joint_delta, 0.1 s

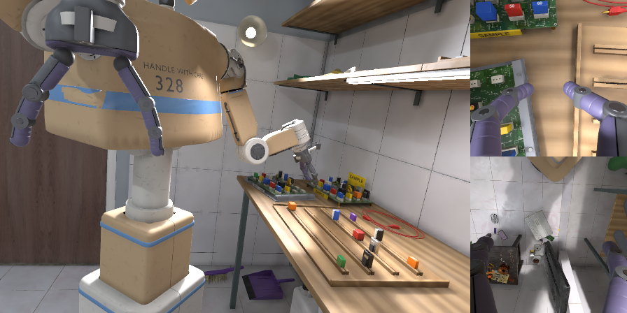R joints 150 59 -121 143 -81 34 129, 241 -342 1139, 0 0 -100, 77 64 0, 126, tips 0 -74 146, 0 74 147. L joints 17 9 53 103 69 -87 10, 270 645 910, 36 36 -86, 70 -71 -1, 34, tips 0 26 146, 0 -26 147. Torso joints 590. Base. Camera 546 -554 1204, -47 86 -19, 86 49 11

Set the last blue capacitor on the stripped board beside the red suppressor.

R500501500500500499500500t500500500i500500500 L481468398520495527588499t500499500i500500500 B500500500
